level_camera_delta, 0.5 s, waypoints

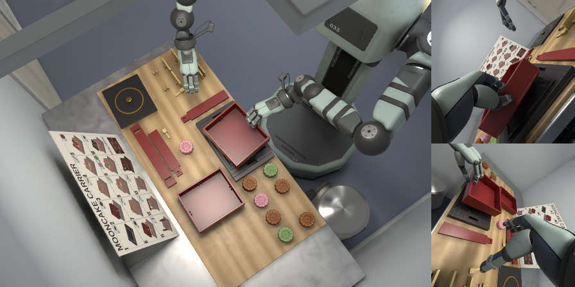R -104 1177 639, 0 100 -1, 10 -1 -100, 81, tips 13 -10 103, 18 89 104, 3 90 105, -11 90 102. L 88 1251 516, -42 87 -26, 80 48 35, 3, tips 15 -34 104, 18 -52 104, 3 -49 102, -10 -46 103. Base. Camera 1351, -3 94 33, 100 3 0

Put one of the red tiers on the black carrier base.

R500500500 L502501497493514497497t500484493i500509497m501508495r500500500 B500500500
